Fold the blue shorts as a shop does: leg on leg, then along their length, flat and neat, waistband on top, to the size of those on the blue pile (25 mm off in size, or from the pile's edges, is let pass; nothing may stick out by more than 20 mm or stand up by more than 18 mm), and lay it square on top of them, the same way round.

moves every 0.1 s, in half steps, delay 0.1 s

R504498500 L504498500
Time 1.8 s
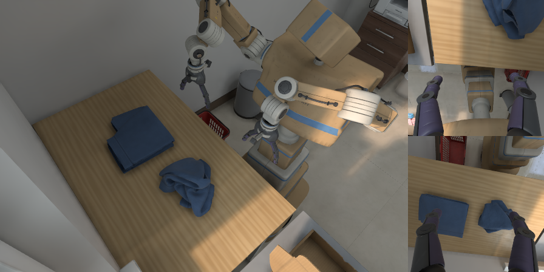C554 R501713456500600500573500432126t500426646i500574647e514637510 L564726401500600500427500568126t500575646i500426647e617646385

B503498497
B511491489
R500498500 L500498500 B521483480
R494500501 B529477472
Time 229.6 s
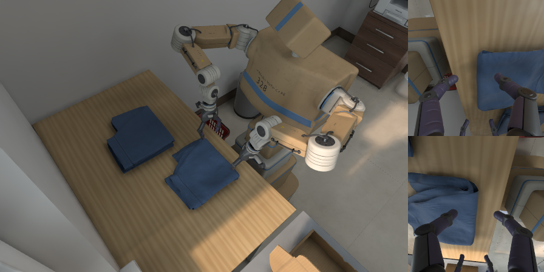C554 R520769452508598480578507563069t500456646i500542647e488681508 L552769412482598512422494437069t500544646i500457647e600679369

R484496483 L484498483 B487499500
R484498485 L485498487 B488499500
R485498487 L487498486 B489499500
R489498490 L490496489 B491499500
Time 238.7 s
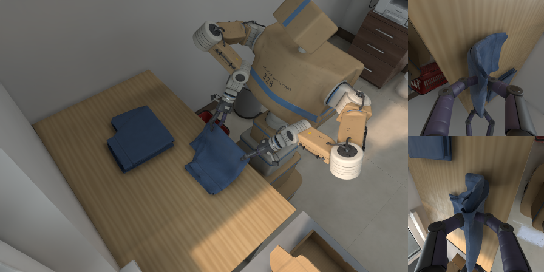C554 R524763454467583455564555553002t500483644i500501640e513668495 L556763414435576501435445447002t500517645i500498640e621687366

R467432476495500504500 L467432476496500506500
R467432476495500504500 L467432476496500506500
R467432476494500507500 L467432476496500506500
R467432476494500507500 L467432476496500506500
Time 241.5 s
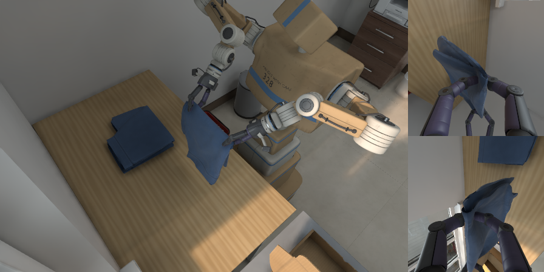C554 R499708434454569444554572544002t500483644i500501640e513645520 L531708394423563492446428456002t500517645i500499640e632659372

hold
hold
hold
B501500498
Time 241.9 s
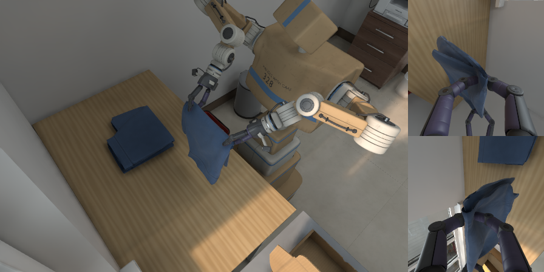C554 R499708434454569444554572544002t500483644i500501640e513645520 L531708394423563492446428456002t500517645i500499640e632659372

B506501491
B515501480
B524501468
B531502459
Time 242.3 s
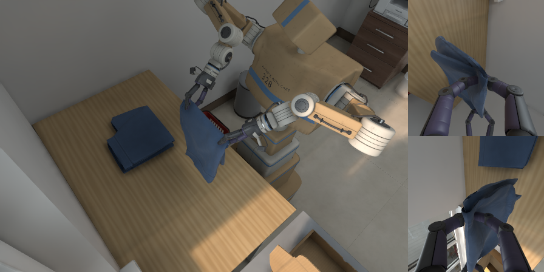C554 R495708436451569446555572542002t500483644i500501640e512645521 L525708395422562495445428459002t500517645i500499640e626659369

B535502452
B539502446
B540502445
B540502446
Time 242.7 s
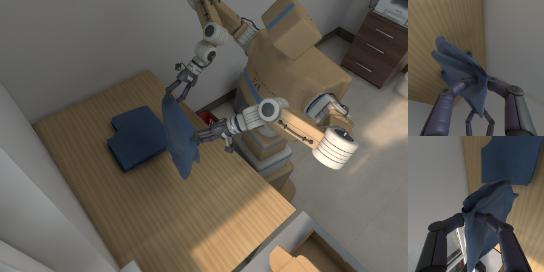C554 R475708443444569454561572533002t500483644i500501640e506645525 L499708398422563506439428467002t500517645i500498640e598659359

B537501450
B532501457
B524501467
B516501478
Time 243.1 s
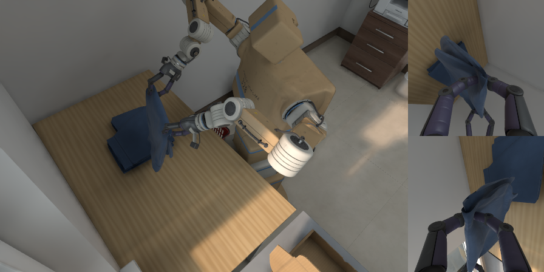C554 R458709453438569462565572525002t500483644i500501640e500645531 L476709405424563517435428476002t500517645i500498640e567659352

hold
hold
hold
hold
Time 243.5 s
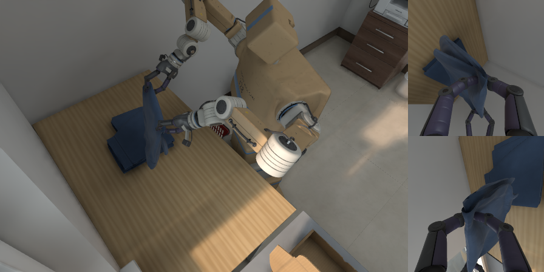C554 R456708456437569463565572523002t500483644i500501640e499645532 L472708407424563519435428478002t500517645i500498640e558658352

hold
hold
hold
hold
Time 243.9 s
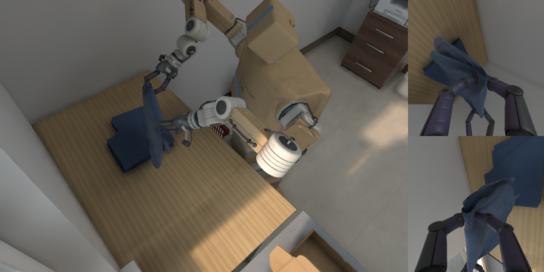C554 R455708455437569464566572523002t500483644i500501640e498645532 L472708407424563519434428477002t500517645i500498640e558659352

hold
hold
R501498502
hold
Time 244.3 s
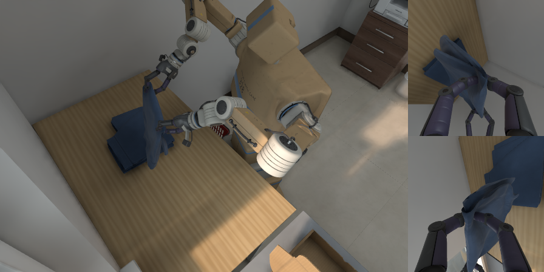C554 R456708455437569463566572523002t500483644i500501640e498645532 L472708407424563519435428477002t500517645i500498640e558659352

hold
hold
hold
hold
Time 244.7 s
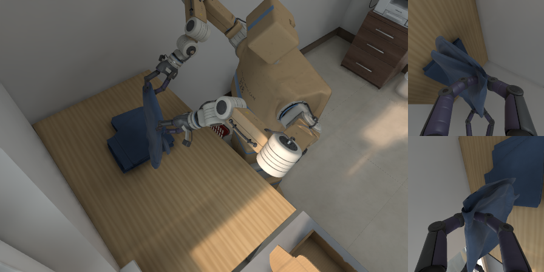C554 R456708455437569464566572523002t500483644i500501640e498645532 L472708407424563519435428477002t500517645i500498640e558659352

hold
hold
hold
hold
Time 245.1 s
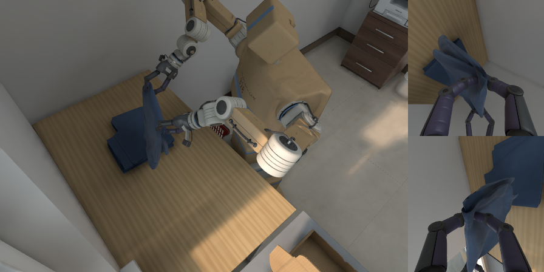C554 R455708455437569464566572523002t500483644i500501640e498645532 L472708407424563519435428477002t500517645i500498640e558659352

hold
hold
hold
hold
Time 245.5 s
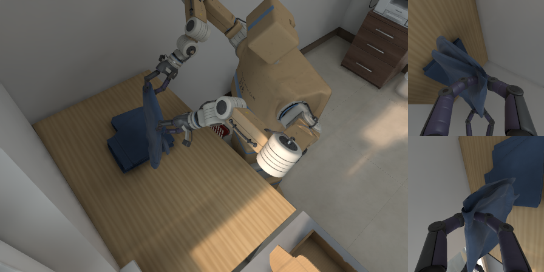C554 R456708455437569464566572523002t500483644i500501640e498645532 L472708407424563519435428477002t500517645i500498640e558659352

hold
hold
hold
hold
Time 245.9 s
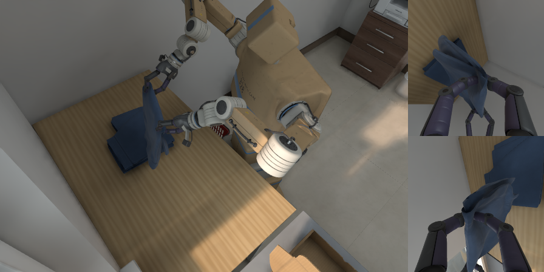C554 R455708455437569464566572523002t500483644i500501640e498645532 L472708407424563519435428477002t500517645i500498640e558659352

hold
R478498504499498503500 L484498508499496503500
R452498507498494505500 L464498512498494505500
R441498510498492505500 L454500515498492505500
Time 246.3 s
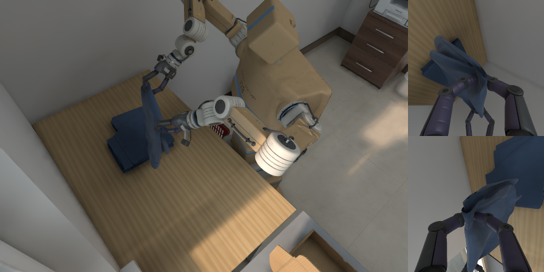C554 R452708455437568463564573523002t500483644i500501640e498646533 L470708408423562518436427477002t500517645i500498640e557658353

R441498512498494505500 L457498516498492505500
R444496508499494507500 L458496515498492505500
R444496508499492507500 L458496515499492507500
R443498506498492505500t500530483 L458498513499492507500
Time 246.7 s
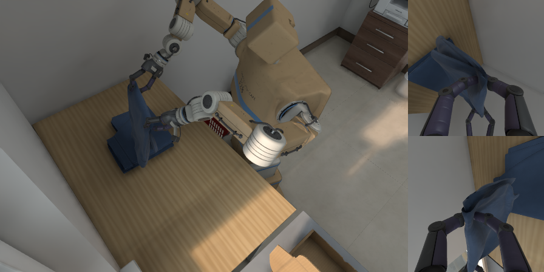C554 R439709457436565459560575526002t500483644i500501640e493651537 L459709410421560512439425474002t500517645i500498640e550659359

R443498506498494505500 L458498515499494507500
R443498506497494508500 L458498515498494505500
R444496508497492508500e489518505 L459496512498492505500
R444496508498492505500e489518501 L459496512499492507500
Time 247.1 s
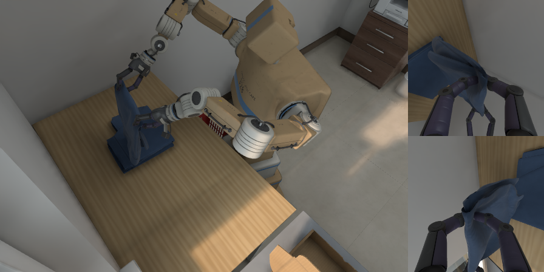C554 R426709458436562455556578528002t500483644i500501640e490656540 L449709413418557508443423472002t500517645i500498640e543660367

R445496505498494505500 L459498512499492507500
R445498505499494507500 L459498512499492507500
R445498505499492507500 L459496512497492508500
R443496506499492507500 L458496513496492506500
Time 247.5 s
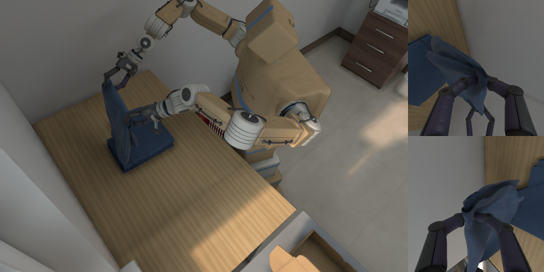C554 R413709459437560451552580531002t500483644i500501640e488660540 L439709416416553502449420469002t500517645i500499640e538662375

R443496506496494506500 L458498513498492505500
R445498505496494506500 L459498512499492507500
R449498504499494507500 L463498510499494507500
R462498498499496507500 L470500503498496505500
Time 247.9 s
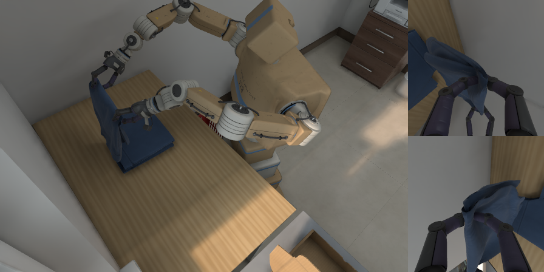C554 R400709460437557447547582532002t500483644i500501640e485665538 L429709418414550496453418468002t500517645i500499639e533665385

R480500490 L481500491498498505500
R488502488497500503500 L489502485
R489502485497500503500 L490502483497500503500
R488502488497500503500 L487502486497500503500
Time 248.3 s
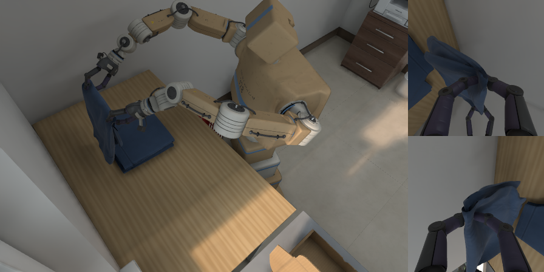C554 R395710458437555445544584532002t500483644i500501640e484669533 L424710417413548495456416468002t500517645i500499639e531668388

R488504488497502503500 L488502488
R493502490 L494502492
R497500495 L498502492
R500498496501500502500 L499500494
